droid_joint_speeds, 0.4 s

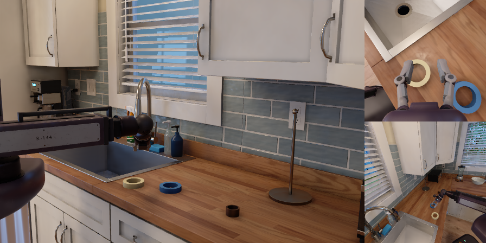R joints -33 2 10 47 -72 -74, 436 416 156, -13 75 -65, 99 17 0, 38. Torso joints 698. Camera 609 -1057 531, 0 98 -17, 100 1 1

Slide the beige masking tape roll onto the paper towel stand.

[0.00, 0.000, 0.000, -0.01, 0.00, 0.00, 0.46, -0.100]
